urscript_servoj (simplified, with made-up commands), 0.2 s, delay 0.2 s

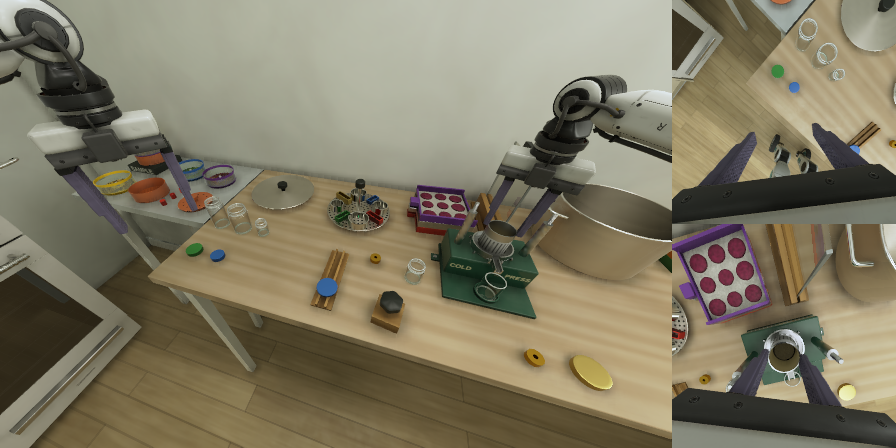R joints 102 52 -98 72 -84 95 -122, 542 -390 156, 0 0 -100, -62 -78 0, 56. L joints 121 54 -106 89 -72 99 -111, 480 332 237, 0 0 -100, 58 -82 0, 103. Torso joints 402. Base. Head 0 41. Camera 154 0 499, 75 0 -66, 0 -100 0
right: servoj([1.7878, 0.8996, -1.7025, 1.2493, -1.4589, 1.6494, -2.1234])
right: rq_move(143)
left: servoj([2.1048, 0.9390, -1.8580, 1.5457, -1.2642, 1.7290, -1.9399])
left: rq_move(51)
set_torso([0.402])
set_base([0.000, 0.000, 0.0000])
set_head([0.0007, 0.7222])

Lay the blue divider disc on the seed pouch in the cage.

right: servoj([1.8399, 0.9546, -1.6780, 1.3948, -1.4416, 1.7083, -2.0278])
left: servoj([2.1053, 0.9392, -1.8579, 1.5466, -1.2641, 1.7294, -1.9392])
